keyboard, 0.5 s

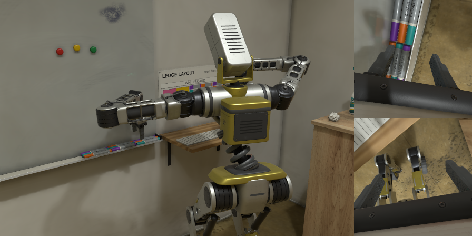R 313 424 1656, 0 100 0, 97 0 24, 110. L -196 537 1598, 0 94 34, 56 28 -78, 64. Base. Camera 608, 0 28 96, 100 1 0

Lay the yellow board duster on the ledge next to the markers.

L> d97 r7 w62 i1 e2 l7
